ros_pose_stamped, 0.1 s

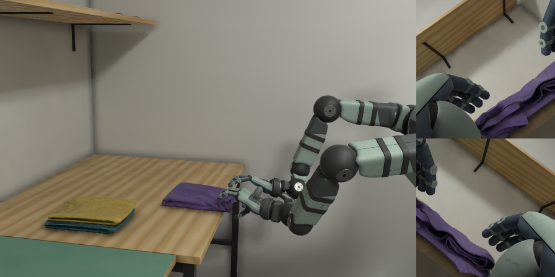R 643 -66 14, 78 29 -55, 58 0 82, 67, tips 12 -1 104, 18 79 105, 3 79 105, -11 80 102. L 653 48 16, 77 -34 -55, -57 2 -82, 67, tips 12 1 104, 18 -79 105, 3 -79 105, -11 -80 102. Base. Camera 481 1357 497, 18 -96 -20, -98 -19 2
right_pose: {position: {x: 0.6430, y: -0.0659, z: 0.0140}, orientation: {x: 0.574, y: 0.668, z: 0.415, w: 0.227}}
right_gripper: {position: 0.0674}
right_thumb: {thumb_x: 0.0123, thumb_y: -0.0009, thumb_z: 0.1042}
right_index: {index_x: 0.0178, index_y: 0.0793, index_z: 0.1051}
right_middle: {middle_x: 0.0032, middle_y: 0.0787, middle_z: 0.1047}
right_ring: {ring_x: -0.0106, ring_y: 0.0801, ring_z: 0.1024}
left_pose: {position: {x: 0.6533, y: 0.0479, z: 0.0161}, orientation: {x: -0.557, y: 0.680, z: -0.424, w: 0.216}}
left_gripper: {position: 0.0670}
left_thumb: {thumb_x: 0.0121, thumb_y: 0.0005, thumb_z: 0.1045}
left_index: {index_x: 0.0181, index_y: -0.0791, index_z: 0.1055}
left_middle: {middle_x: 0.0031, middle_y: -0.0791, middle_z: 0.1051}
left_ring: {ring_x: -0.0107, ring_y: -0.0798, ring_z: 0.1024}
base: {forward: 0.0000, left: 0.0000, turn_left: 0.000}

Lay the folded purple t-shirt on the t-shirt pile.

right_pose: {position: {x: 0.6501, y: -0.0650, z: 0.0123}, orientation: {x: 0.570, y: 0.666, z: 0.421, w: 0.233}}
right_gripper: {position: 0.0671}
right_thumb: {thumb_x: 0.0123, thumb_y: 0.0001, thumb_z: 0.1042}
right_index: {index_x: 0.0178, index_y: 0.0783, index_z: 0.1051}
right_middle: {middle_x: 0.0032, middle_y: 0.0781, middle_z: 0.1047}
right_ring: {ring_x: -0.0106, ring_y: 0.0791, ring_z: 0.1024}
left_pose: {position: {x: 0.6611, y: 0.0478, z: 0.0152}, orientation: {x: -0.557, y: 0.678, z: -0.427, w: 0.219}}
left_thumb: {thumb_x: 0.0122, thumb_y: -0.0003, thumb_z: 0.1045}
left_index: {index_x: 0.0181, index_y: -0.0792, index_z: 0.1054}
left_middle: {middle_x: 0.0031, middle_y: -0.0792, middle_z: 0.1051}
left_ring: {ring_x: -0.0106, ring_y: -0.0791, ring_z: 0.1024}
base: {forward: -0.0001, left: 0.0000, turn_left: 0.000}
